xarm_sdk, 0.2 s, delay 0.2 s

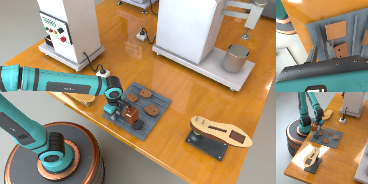R 394 188 34, 0 0 -100, 34 94 0, 32. Base. Camera 662 -421 1001, -15 63 -76, 97 25 1
arm.set_servo_cartesian([393.5, 187.7, 33.6, -179.9, 0.0, 160.3])
arm.set_gripper_position(244)
base.move(0.0, 0.0, 0.0)

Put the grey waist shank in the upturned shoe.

arm.set_servo_cartesian([393.8, 187.7, 29.4, -179.9, 0.0, 160.2])
base.move(0.1, 0.0, 0.0)
